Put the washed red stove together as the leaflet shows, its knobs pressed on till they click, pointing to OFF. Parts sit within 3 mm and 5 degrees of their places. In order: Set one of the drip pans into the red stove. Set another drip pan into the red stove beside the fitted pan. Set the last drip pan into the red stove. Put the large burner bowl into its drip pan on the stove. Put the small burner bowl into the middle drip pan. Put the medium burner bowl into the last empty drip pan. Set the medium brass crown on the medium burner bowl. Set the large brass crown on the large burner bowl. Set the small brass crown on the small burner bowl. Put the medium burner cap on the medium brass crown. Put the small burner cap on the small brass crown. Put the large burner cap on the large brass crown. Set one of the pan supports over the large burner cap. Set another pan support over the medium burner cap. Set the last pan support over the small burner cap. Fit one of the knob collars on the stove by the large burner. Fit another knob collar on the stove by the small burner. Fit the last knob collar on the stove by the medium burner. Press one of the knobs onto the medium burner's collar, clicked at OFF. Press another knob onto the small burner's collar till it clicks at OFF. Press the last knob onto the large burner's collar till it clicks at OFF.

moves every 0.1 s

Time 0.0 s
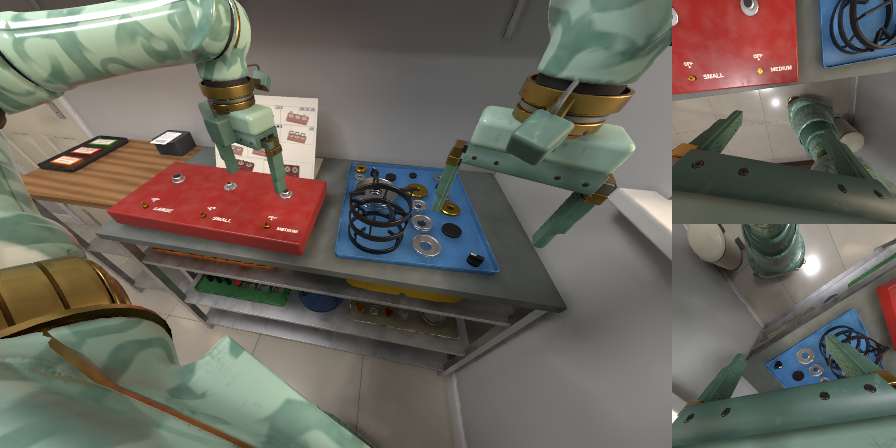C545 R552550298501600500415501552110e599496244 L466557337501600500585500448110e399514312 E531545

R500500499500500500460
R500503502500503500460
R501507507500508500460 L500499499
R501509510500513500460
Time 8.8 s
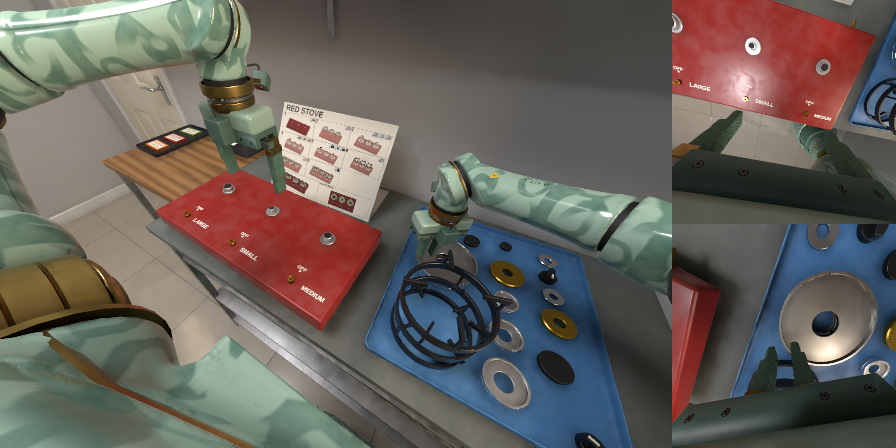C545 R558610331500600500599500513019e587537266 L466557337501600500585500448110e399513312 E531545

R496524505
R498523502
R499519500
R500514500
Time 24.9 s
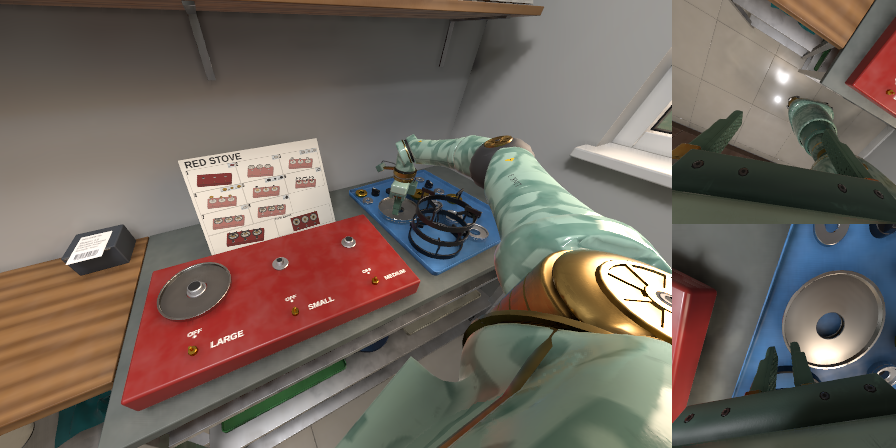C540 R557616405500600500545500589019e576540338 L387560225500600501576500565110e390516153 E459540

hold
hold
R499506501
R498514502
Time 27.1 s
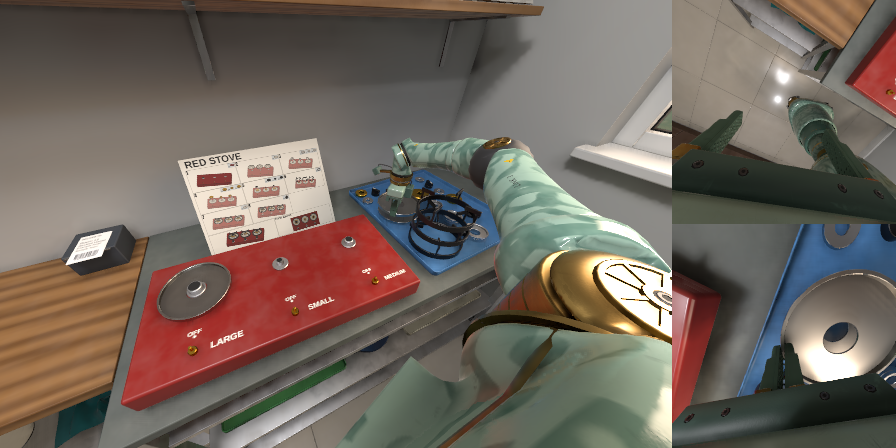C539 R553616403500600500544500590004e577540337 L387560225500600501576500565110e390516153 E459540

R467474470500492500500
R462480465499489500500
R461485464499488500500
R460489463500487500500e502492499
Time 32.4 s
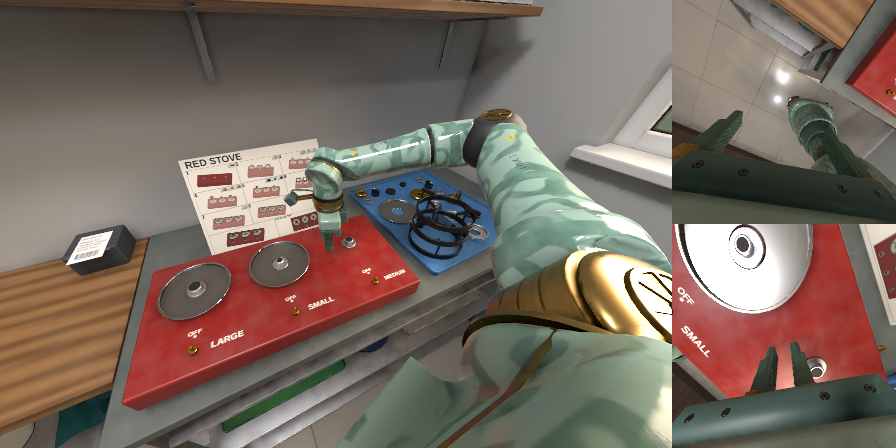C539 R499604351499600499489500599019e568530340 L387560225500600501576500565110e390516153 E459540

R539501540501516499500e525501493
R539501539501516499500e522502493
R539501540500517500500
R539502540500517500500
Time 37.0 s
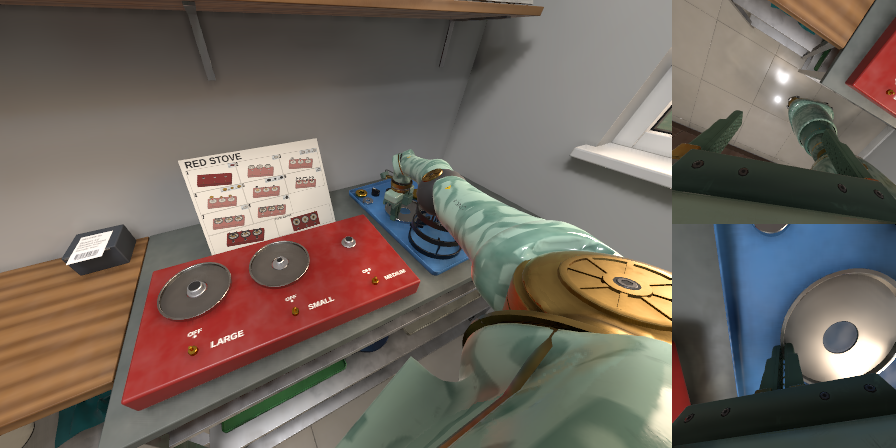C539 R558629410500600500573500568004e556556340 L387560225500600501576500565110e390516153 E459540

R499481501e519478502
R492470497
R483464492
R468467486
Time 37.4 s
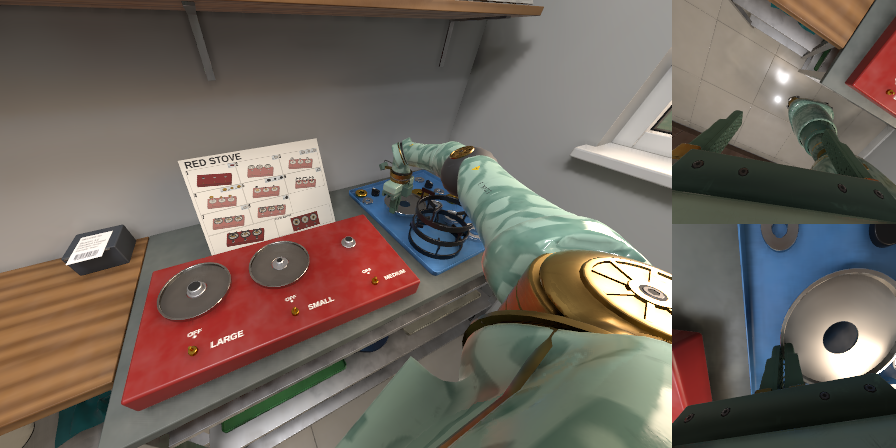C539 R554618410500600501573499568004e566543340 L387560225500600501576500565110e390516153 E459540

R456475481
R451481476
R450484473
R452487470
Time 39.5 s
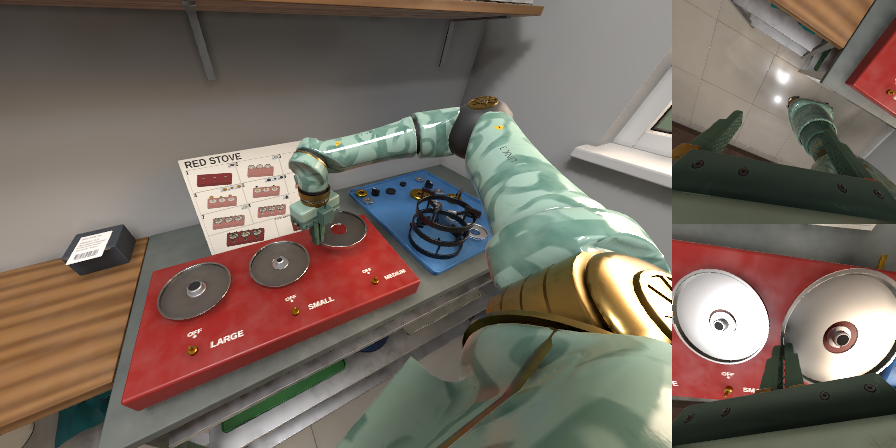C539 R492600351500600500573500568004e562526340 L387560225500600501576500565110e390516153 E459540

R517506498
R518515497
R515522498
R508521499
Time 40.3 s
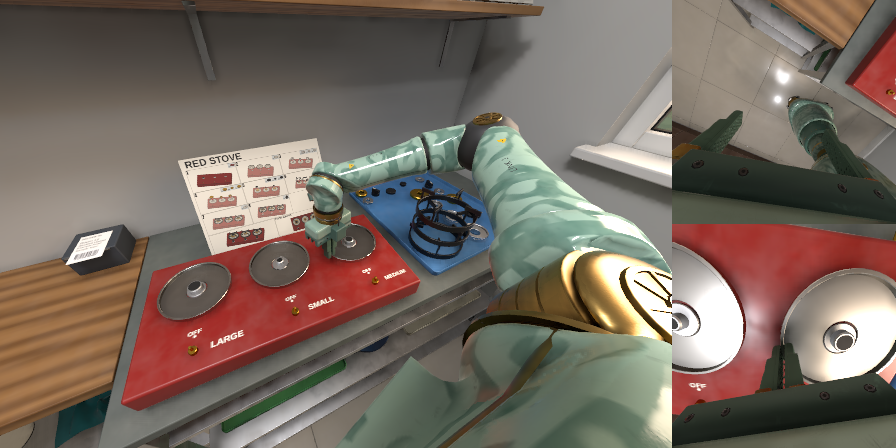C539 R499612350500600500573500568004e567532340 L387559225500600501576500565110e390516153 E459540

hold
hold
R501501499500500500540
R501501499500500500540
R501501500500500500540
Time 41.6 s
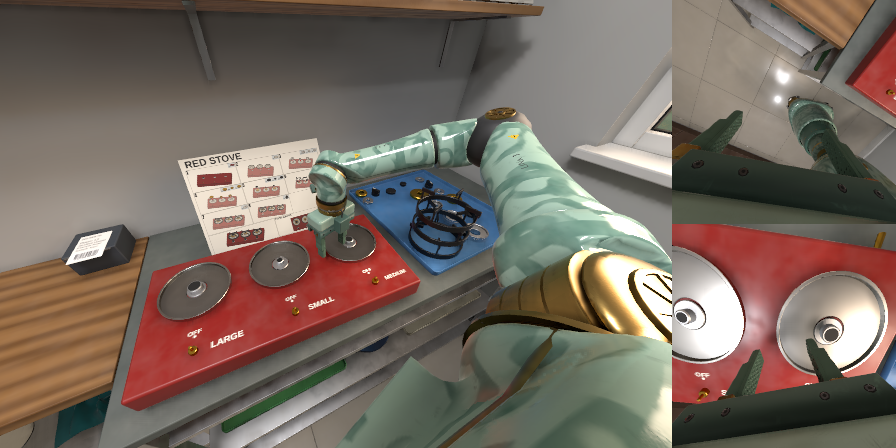C539 R503604351500600500573500568060e572529339 L387560225500600501576500565110e390516153 E459540

R542477516500509500500
R549480519500512500500
R550481519500515500500
R551481519500517499500
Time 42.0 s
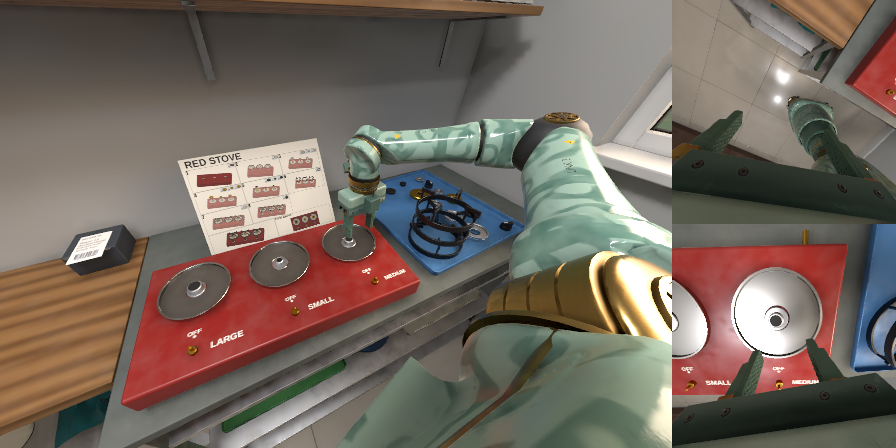C539 R521595358499600500583501555060e588530331 L387559225500600501576500565110e390516153 E459540

R552481519500518499500
R552482519500518499500
R551482518500517499500
R552484518500517499500
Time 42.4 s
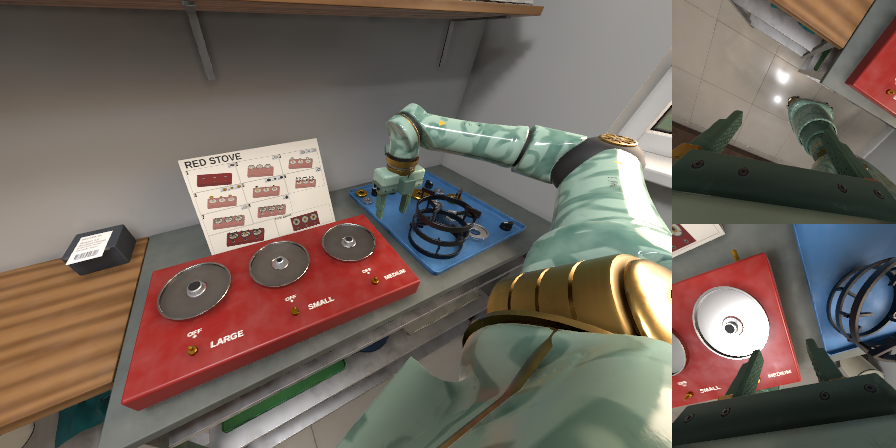C539 R543587366499600500595501532060e601536323 L387559225500600501576500565110e390516153 E459540

R554488519500518499500
R554493519500518499500
R555497519500518499500
R555500519500517499500e507511489
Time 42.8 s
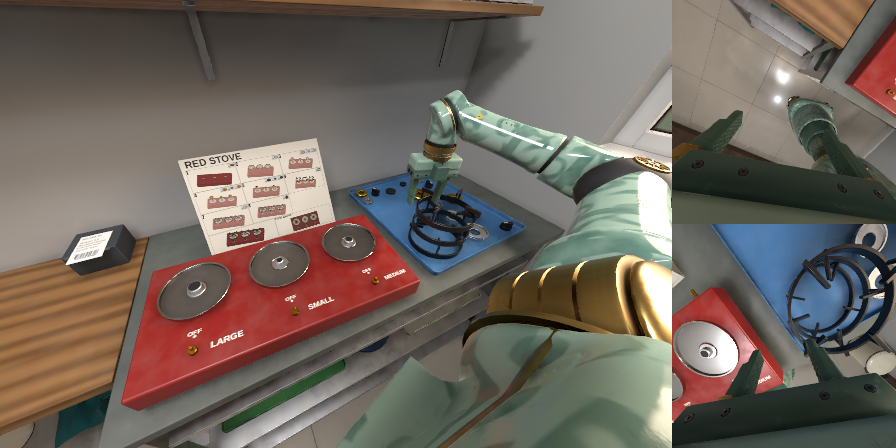C539 R565584374499600500600501507060e608541316 L387559225500600501576500565110e390516153 E459540

R555500518500517499500e506510492
R555500518500517499500e504506495
R557500517500518499500
R556500516500518499500
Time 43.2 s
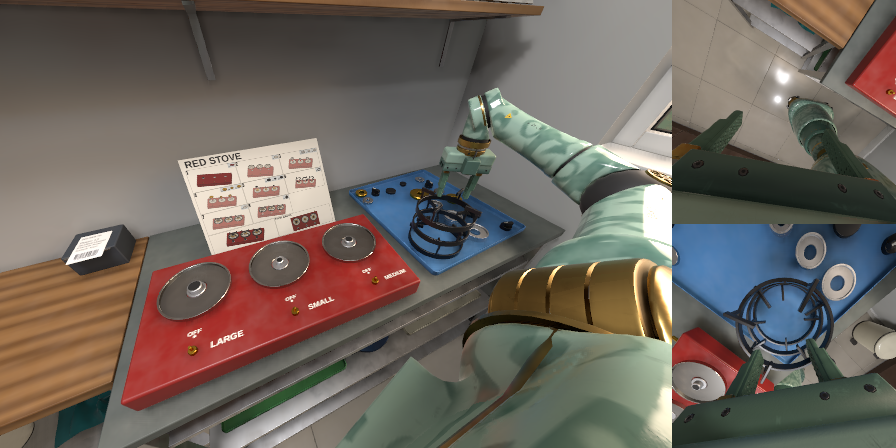C539 R589584381499600500598501482060e610543313 L387559225500600501576500565110e390516153 E459540

R556500516500518499500
R554501514500517498500
R551502512501516498500
R540507509501513499500
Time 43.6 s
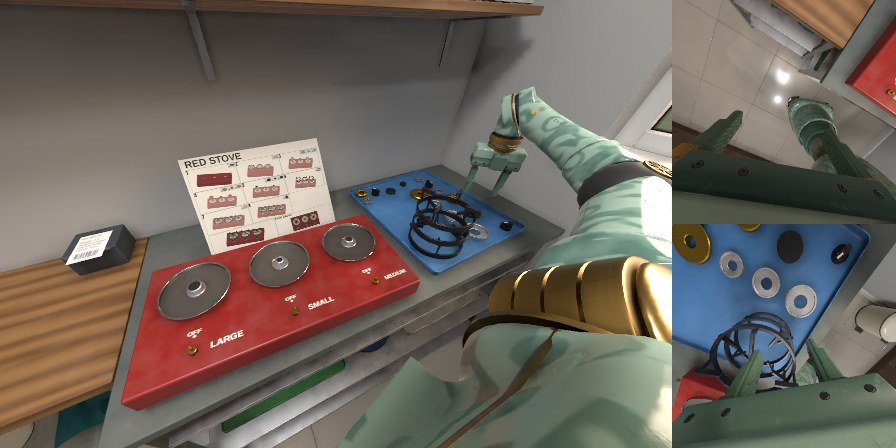C539 R611584387499600499591501458060e608541316 L387559225500600501576500565110e390516153 E459540

R527516506501511499500
R518529504500512498500
R514542503500514499500
R514549503501513499500
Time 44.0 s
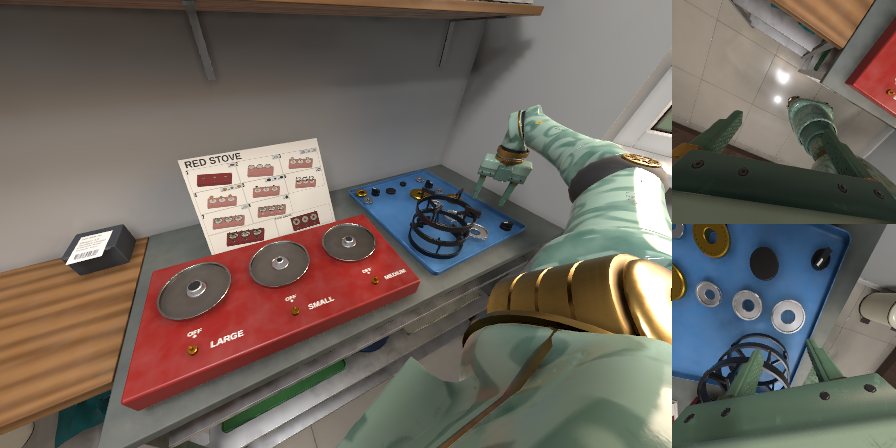C539 R619593389500600499583500445060e606540318 L387559225500600501576500565110e390516153 E459540

R512550503501511499500
R509542502501507499500
R506531502501504499500
R503518501
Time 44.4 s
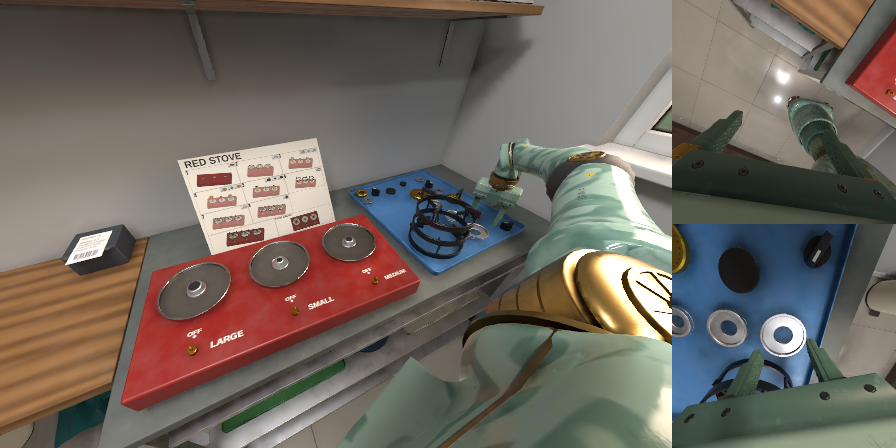C540 R623614389500600499575499434060e600541323 L387559225500600501576500565110e390516153 E459540

R502508501
hold
hold
hold
hold
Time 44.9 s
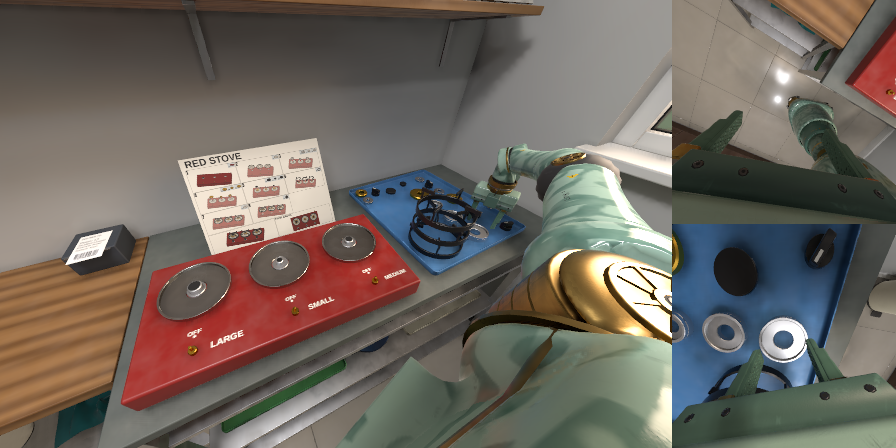C539 R624617390500600500575500433060e599542325 L387559225500600501576500565110e390516153 E459540

hold
R499500499
hold
hold
hold
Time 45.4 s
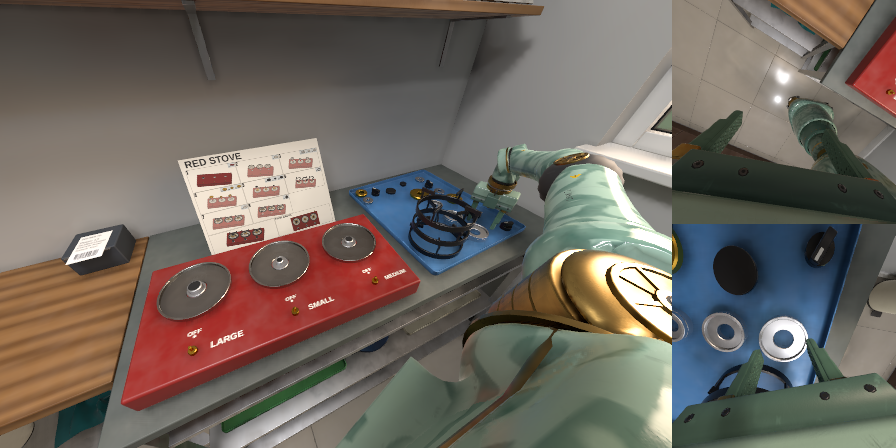C539 R624617390500600500575500433060e599542324 L387559225500600501576500565110e390516153 E459540

R500507500500500501528
R499515500
R499520500
R499520501
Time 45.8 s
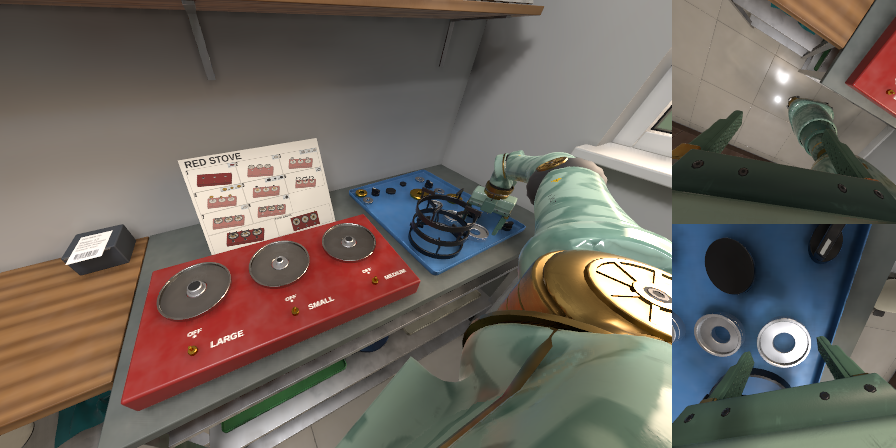C539 R623621390499600500575500433088e596545326 L387559225500600501576500565110e390516153 E459540

R500516500501500499500
R500511500
R501505500
hold
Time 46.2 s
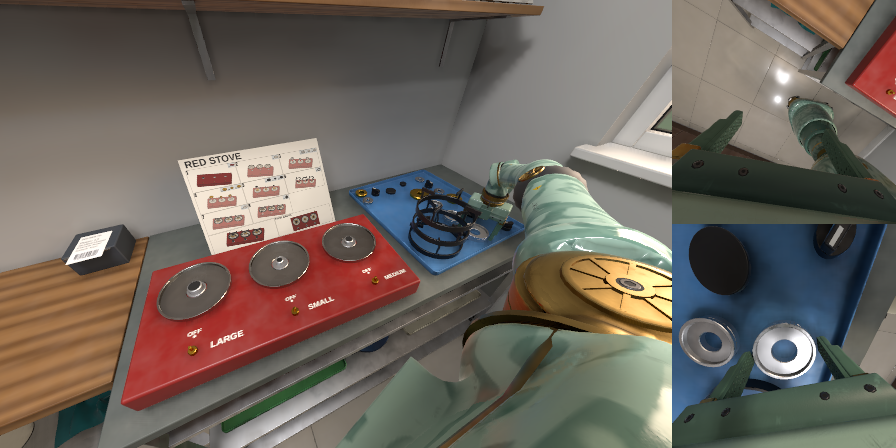C539 R623628390500600500575500433088e594549328 L387559225500600501576500565110e390516153 E459540

R500500500
hold
R500500499500500500460
R500500499500500500460
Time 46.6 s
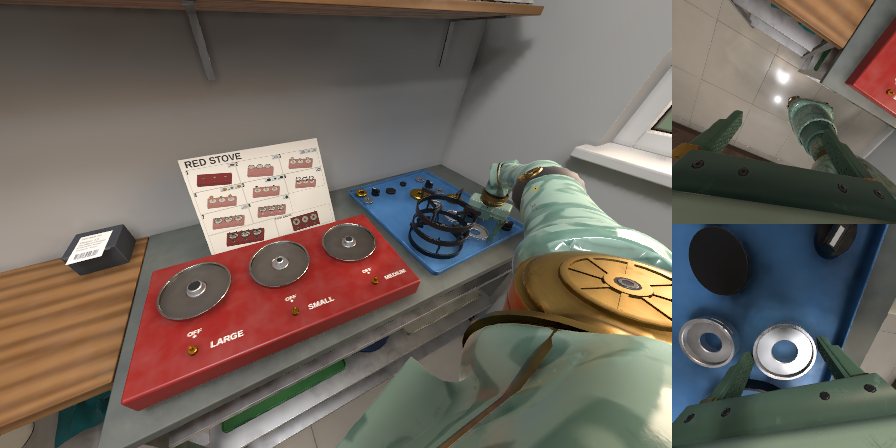C539 R623628390500600500575500433083e594549328 L387559225500600501576500565110e390516153 E459540

R500500500500500500460
R500499500500500501490
R500498500500500501490
R501491500500500500490
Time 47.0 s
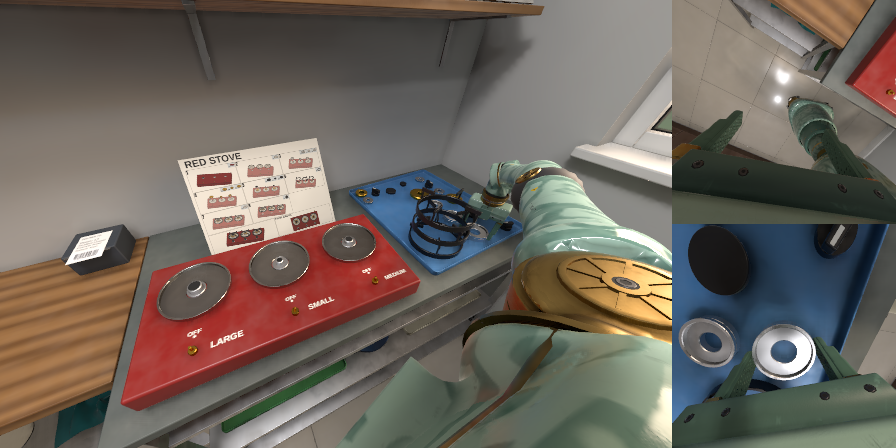C540 R623628390499600500575500433079e593549328 L387559225500600501576500565110e390516153 E459540

R500481499
R498468498
R496456497500499501500
R494449497499497501500
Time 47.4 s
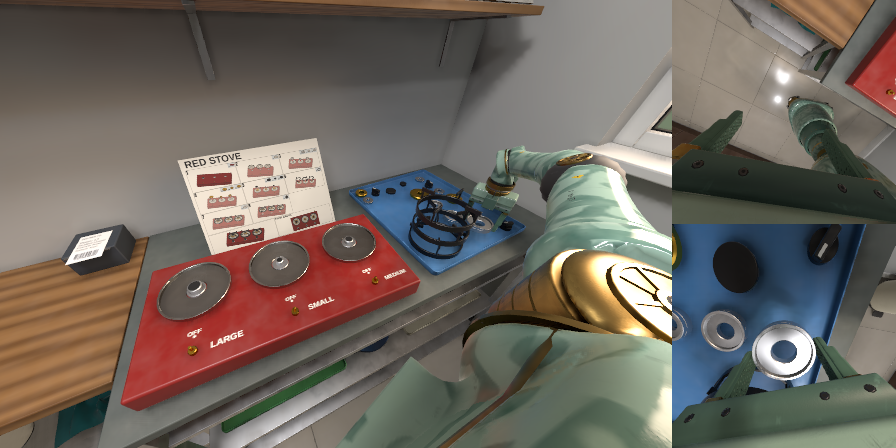C539 R623615389500600500575500434079e601541322 L387559225500600501576500565110e390516153 E459540

R491446497499495501500
R489444497500493500500
R487445496500491500500
R480452493499489500500e506494494 Le501500500
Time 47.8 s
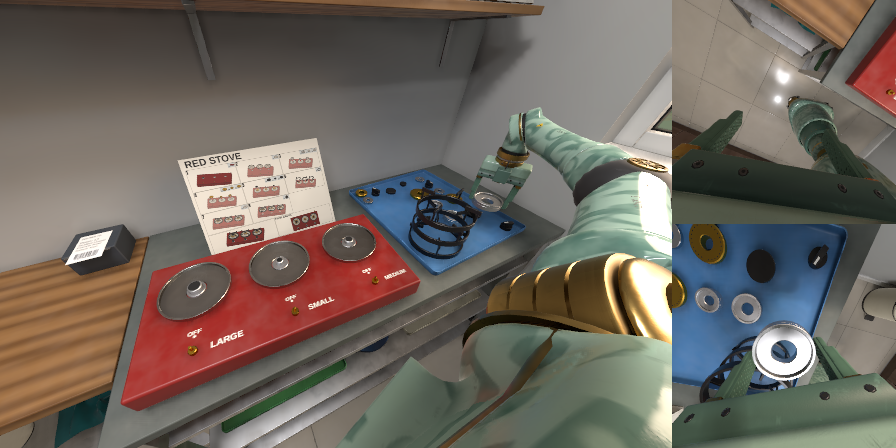C539 R618592388500600501581501442079e608540316 L387559225500600501576500565110e390516153 E459540

R470463491499488500500
R458478488499487500500
R449490486499487501500
R445497484499486501500
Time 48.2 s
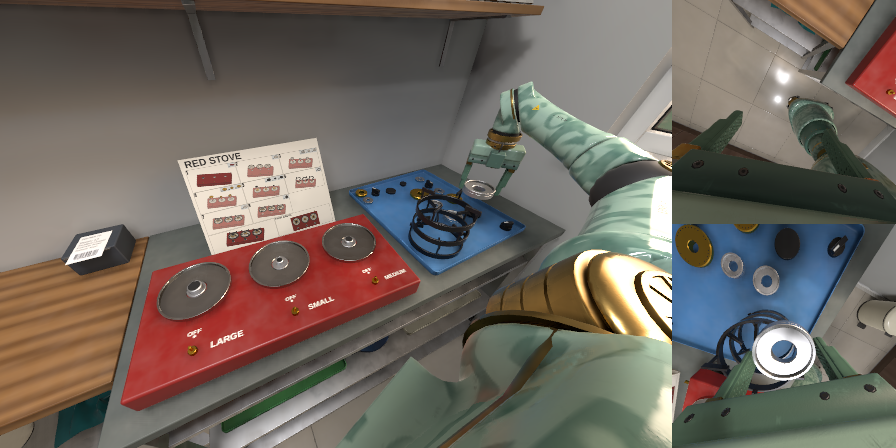C539 R605581385500600501589500455079e611540313 L387559225500600501576500565110e390515153 E459540

R444499483499486501500
R444500483499486501500
R445500483499487501500
R444500482499487501500
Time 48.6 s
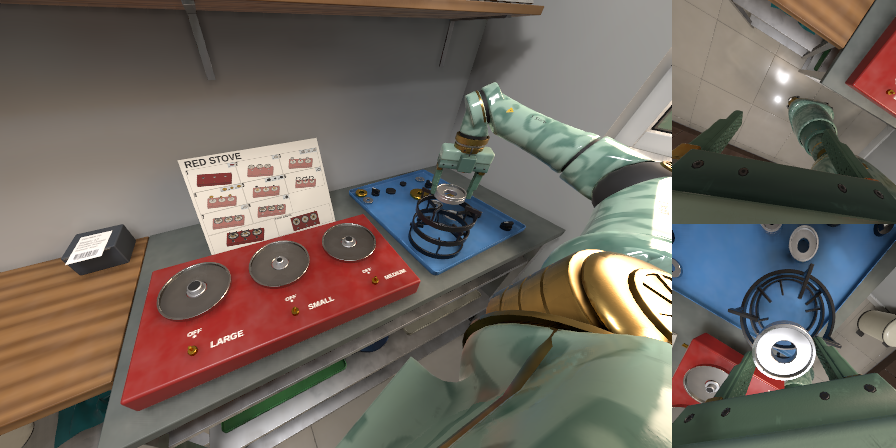C539 R579581377500600501597500475079e611540313 L387559225500600501576500565110e390515153 E459540

R444500481499486501500
R444501480499486500500
R445501480499486500500
R445503480499486501500
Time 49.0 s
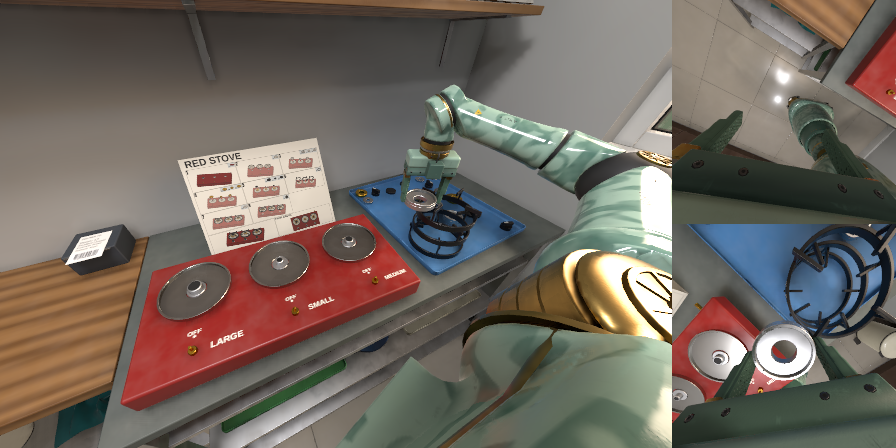C539 R557581370501600501600499494079e606538318 L387559225500600501576500565110e390515153 E459540

R445505480499487501500
R446507480499487501500e477491520 Le500501500
R446507480499486501500
R446506480499486501500
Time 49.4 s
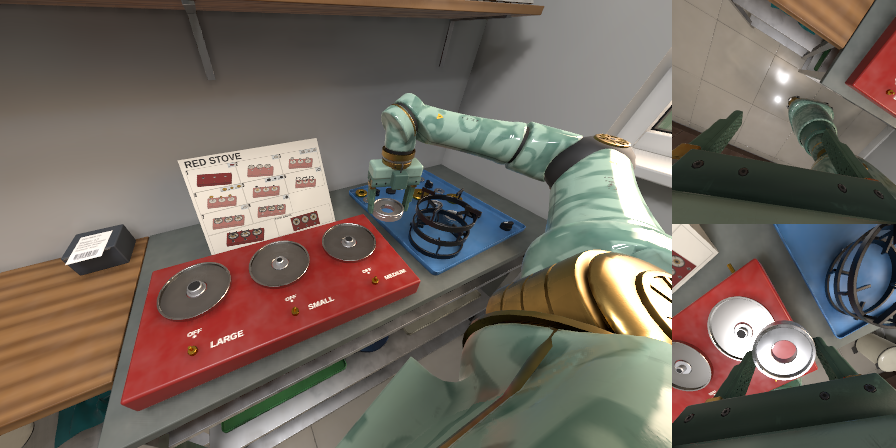C540 R537583363500600501599500511079e597535326 L387559225500600501576500565110e390516153 E459540

R446508480499487500500
R446508480499487500500
R447508478499486501500
R448508476499486501500
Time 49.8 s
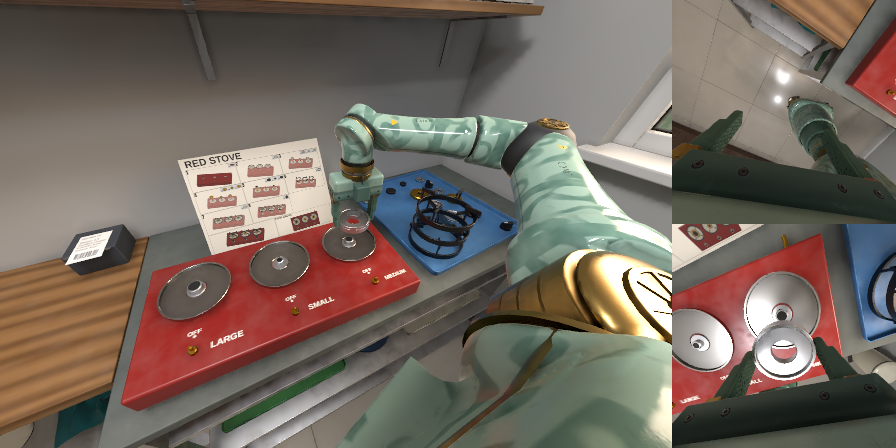C540 R512587354500600501595500532079e582532335 L387559225500600501576500565110e390516153 E459540

R448508474499487500500
R447508474499487500500
R447509474499486501500
R448509474499486501500e450498507
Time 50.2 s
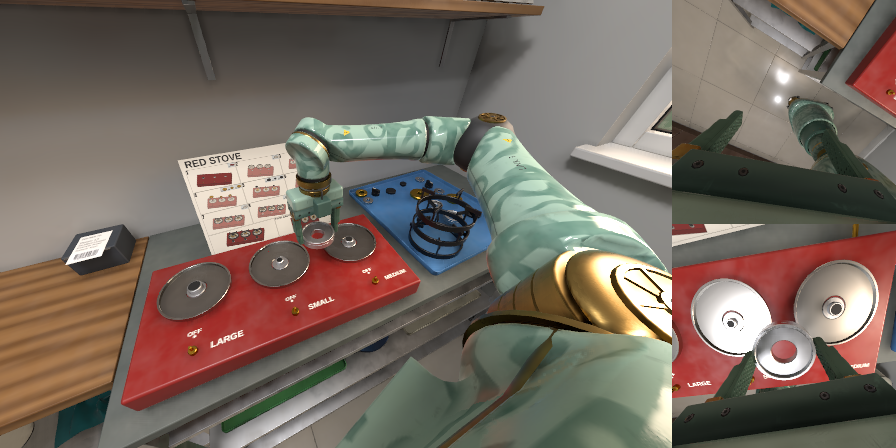C539 R490590345500600501587500550079e563532341 L387559225500600501576500565110e390516153 E459540

R449508474499487500500e448499504
R448508473499487500500
R448509473499486500500
R449508474500487501500
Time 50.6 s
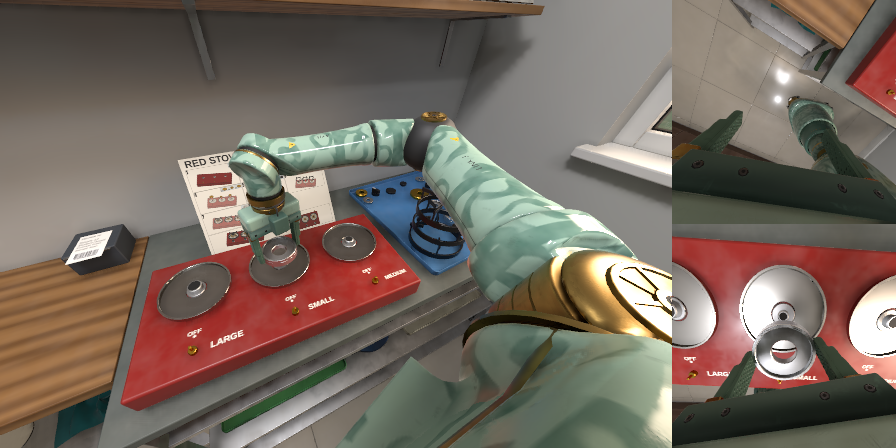C540 R468593334500600500576499566079e540532341 L387559225500600501576500565110e390516153 E459540

R450508473500487501500
R449508472499488501500
R449508472499490500500
R452508473499493500500
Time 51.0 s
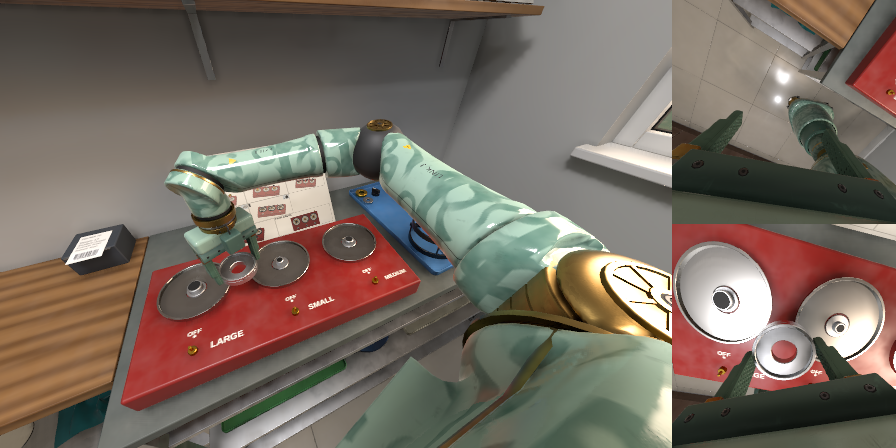C539 R450596326500600501565500576079e518533336 L387559225500600501576500565110e390516153 E459540

R456508474499495501500
R465506479499497501500
R476504485
R488503491
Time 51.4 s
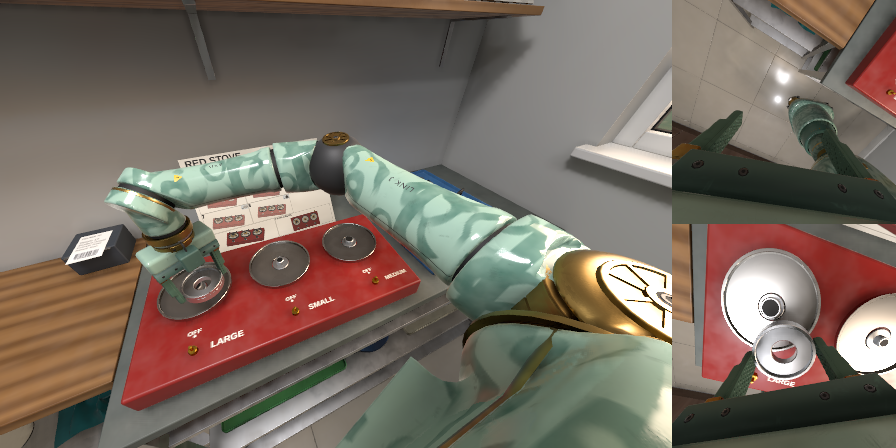C539 R432598317500600500560500580079e504535327 L387559225500600501576500565110e390516153 E459540

hold
hold
hold
R494500504
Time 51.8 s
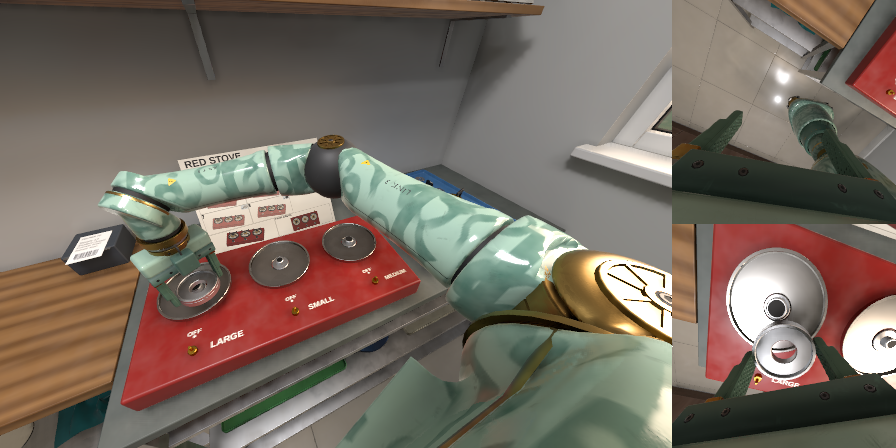C539 R431599316500600500560500580079e503536327 L387559225500600501576500565110e390516153 E459540

R487500510
R480502515
R477505517
R482512513
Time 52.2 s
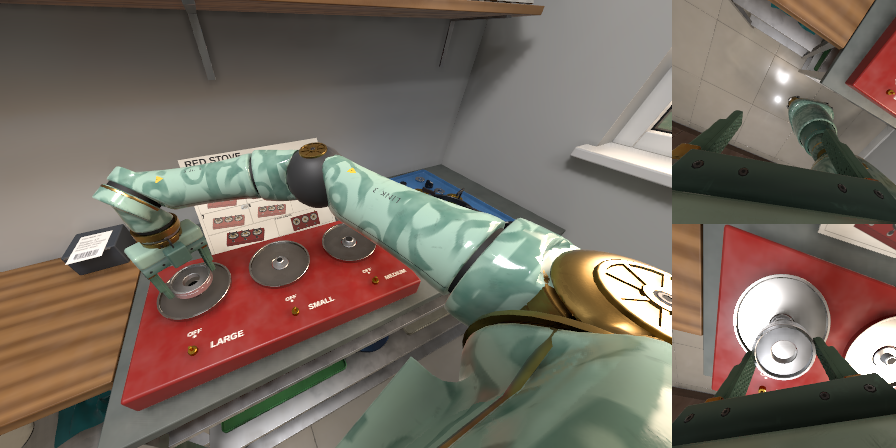C539 R424600321500600499560501580079e496537321 L387559225500600501576500565110e390516153 E459540

R491518506
R498518502
R500513501
R500510500
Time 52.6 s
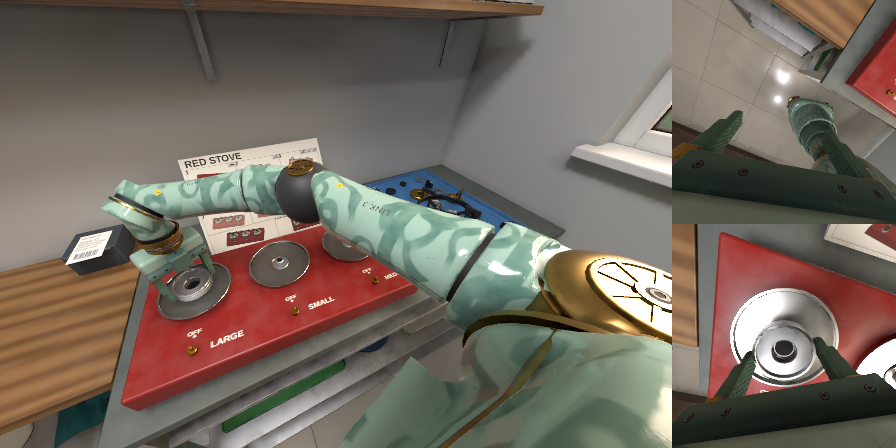C539 R421607323500600500560500580079e493542318 L387559225500600501576500565110e390516153 E459540

R500509499
R501505500
hold
hold
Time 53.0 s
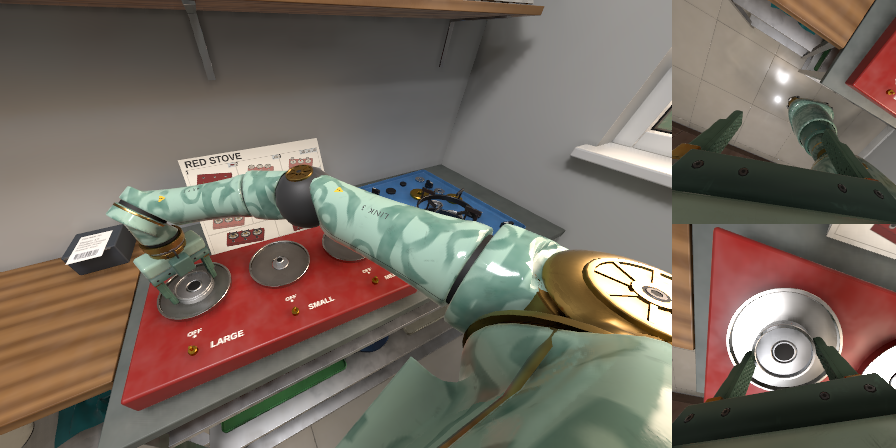C539 R421610323500600500560500580079e493543318 L387559225500600501576500565110e390516153 E459540

R501501500500500500510
R501501500500500500509
hold
hold
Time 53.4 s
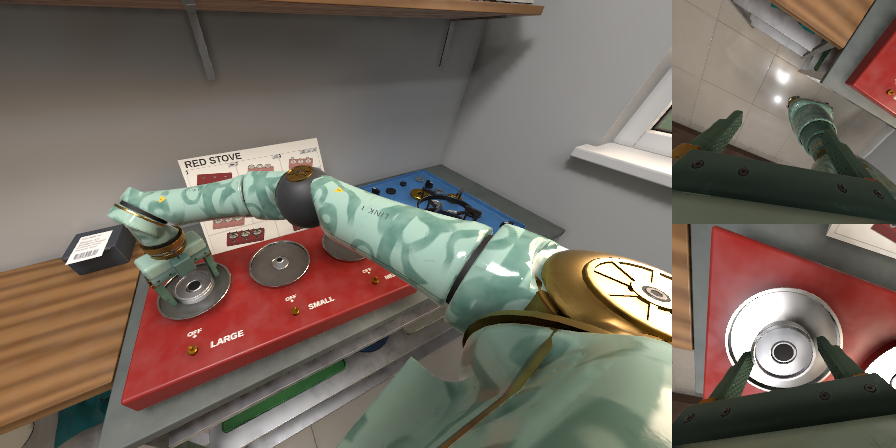C539 R421610323500600500560500580088e493543318 L387559225500600501576500565110e390516153 E459540

R500498499
R500490500
R501483500
R506482503
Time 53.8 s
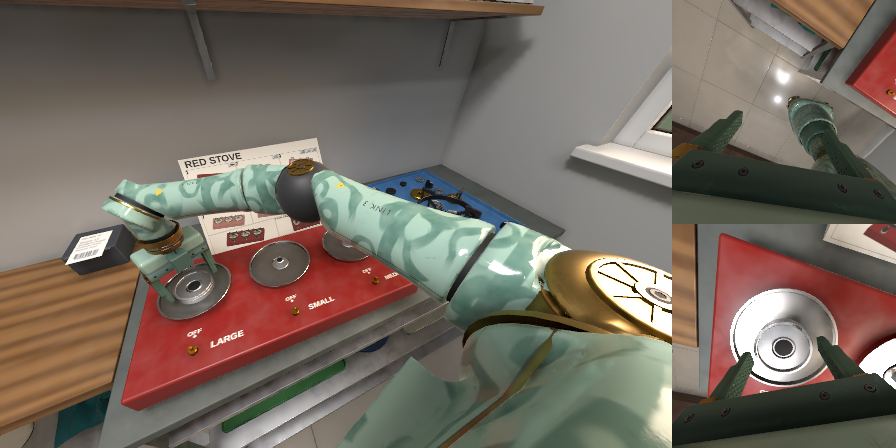C539 R421606323500600500560500580088e493541318 L387559225500600501576500565110e390516153 E459540

R514486506
R527492513500499500500
R539496519500498500500
R548499524500498500500
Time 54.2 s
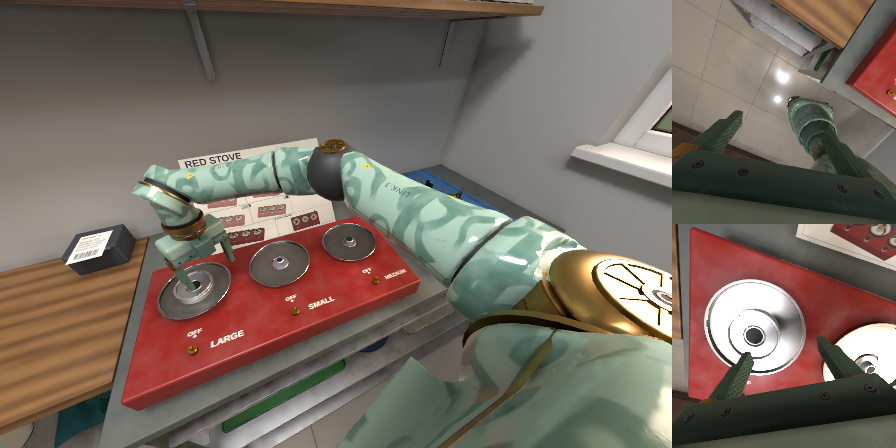C539 R434603330499600500559500581088e504538328 L387559225500600501576500565110e390516153 E459540

R551500525500498500500
R553501526499498499500
R552501526499498499500
R552501526500498499500
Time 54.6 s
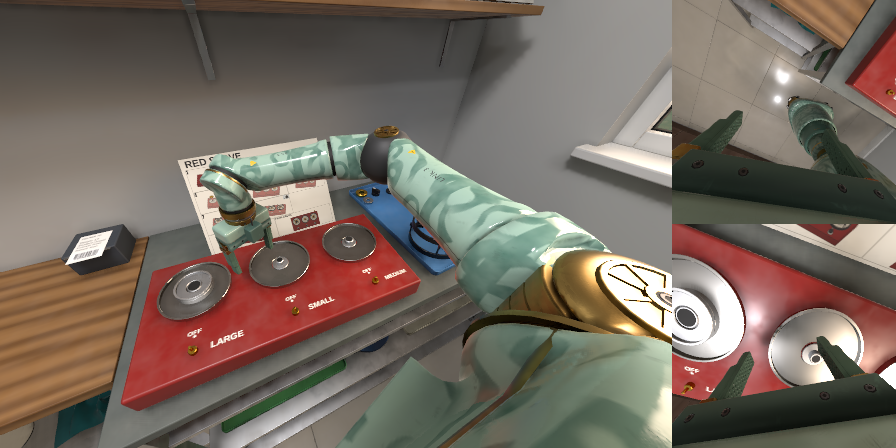C539 R456603341499600500556500583088e525536338 L387559225500600501576500565110e390516153 E459540

R552501525500498499500
R551501524500498499500
R546501523
R536501518500499499500
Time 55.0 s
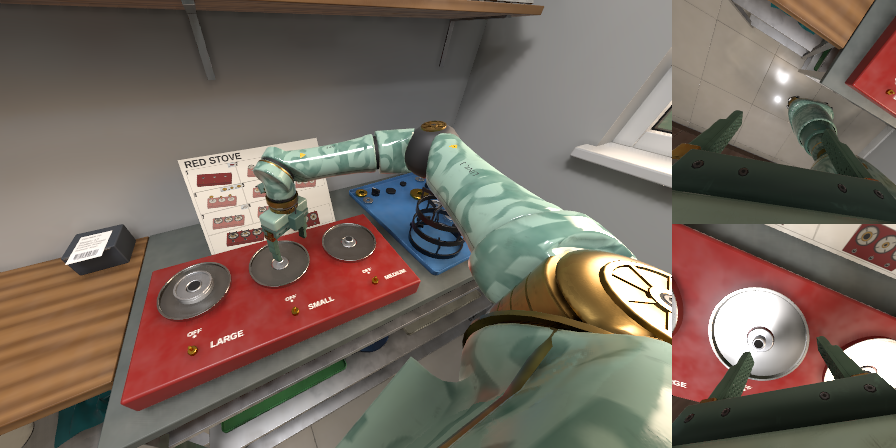C539 R476604351500600500554500584088e545535342 L387559225500600501576500565110e390516153 E459540

R524500512
R512500506
R504500501
R501500499500500500500
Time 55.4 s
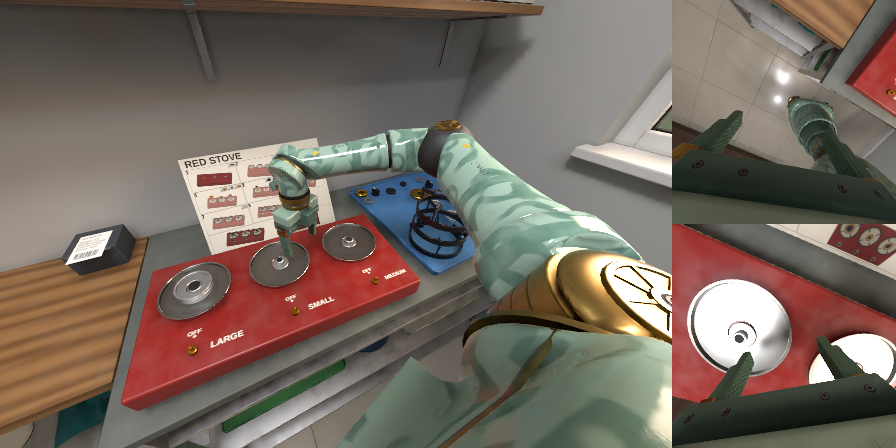C539 R480604353500600500554500584088e551535342 L387559225500600501576500565110e390516153 E459540

hold
hold
B500494500
B500485500
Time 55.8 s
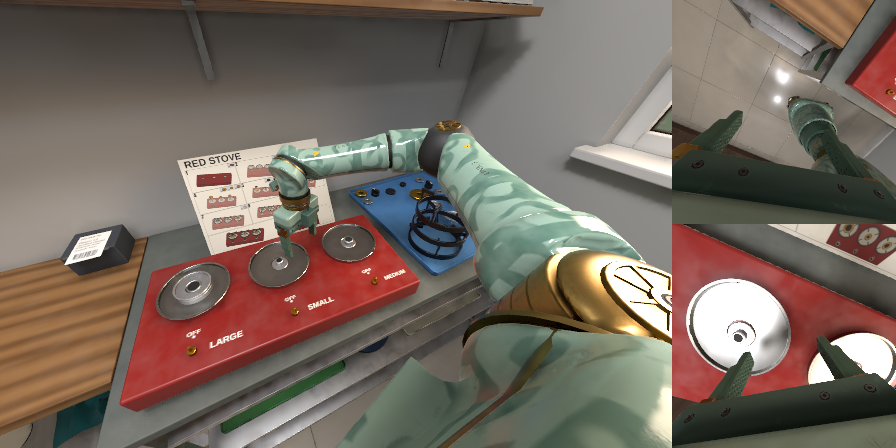C539 R481604353500600500554500584088e552535343 L387559225500600501576499565110e390516154 E459540

B500474500
B499464499
B499456499
B499450499
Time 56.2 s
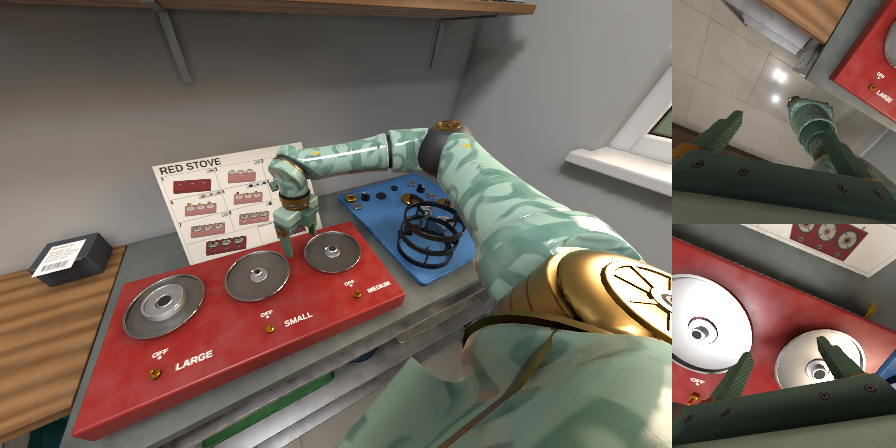C539 R480604353500600500554500584088e549535341 L387559225500600501576500565110e388516151 E459540

B499446500
B499443500
B500445499
B500448499
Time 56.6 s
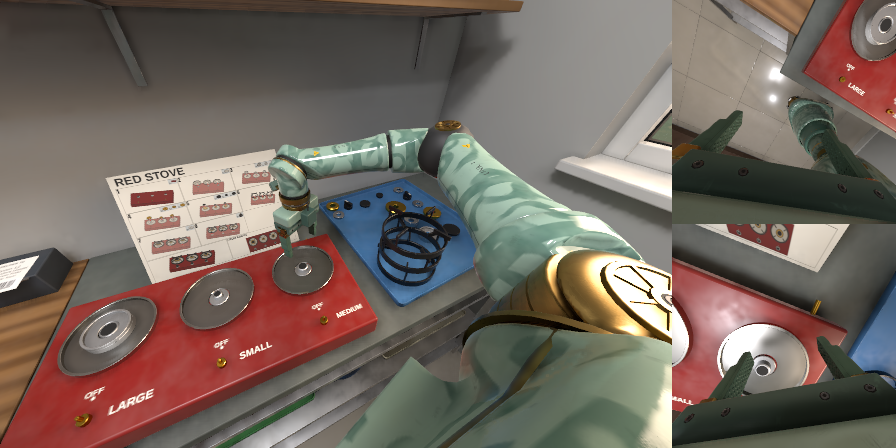C540 R480604353500600500554500584088e549535340 L387559225500600501576500565110e387516151 E459540

B499454499
R499499499 B499461499
B499469499
B500479500
